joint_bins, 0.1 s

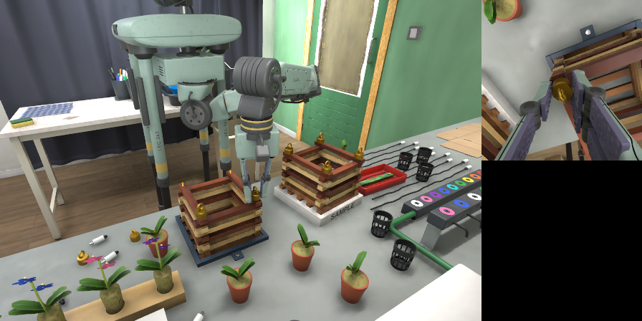R joints -52 106 73 108 70 101 -37, 669 -37 137, 0 0 -100, -38 -92 0, 22. Torso joints 580. Base. Camera 1097 -298 471, -79 41 -46, 47 88 -1

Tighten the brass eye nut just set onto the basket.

127 130 129 129 128 125 174 39 129 128 128 128
